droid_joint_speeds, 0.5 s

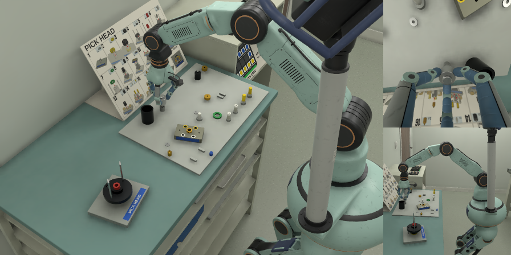R joints -13 40 74 -2 57 -49, 572 136 69, 0 0 -100, 46 89 0, 27, tips 0 -21 146, 19 11 146, -18 10 146. Torso joints 258. Base. Camera -285 889 1041, 49 -52 -70, -72 -69 1

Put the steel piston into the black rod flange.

[-0.26, -0.21, 0.08, -0.05, 0.15, 0.14, 0.91, 0.000, 0.000, 0.000, 0.000, 0.000, 0.000, 0.001, 0.002, -0.001, 0.000, 0.000, 0.000, 0.000]
